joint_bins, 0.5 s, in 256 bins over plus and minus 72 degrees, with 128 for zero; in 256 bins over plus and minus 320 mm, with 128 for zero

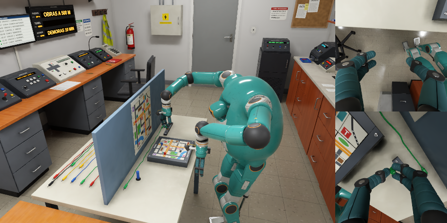R joints 67 63 -66 105 -100 82 -67, 440 -245 84, 1 0 -100, 52 -85 0, 2, tips 0 -10 145, 12 10 147, -12 9 146. L joints 73 87 -80 135 -97 72 -45, 303 284 118, -1 0 -100, -35 -94 0, 67, tips 0 43 145, 12 -42 147, -12 -42 147. Torso joints 486. Base. Camera 536 1251 910, -6 -90 -43, -100 8 -1

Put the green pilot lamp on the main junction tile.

139 96 124 122 122 136 153 1 128 128 128 128 128 128 128 128 128 128 128 128 128 128 128 128 137 128 128 128 128 128 128 128 128 128 128 128 128 128
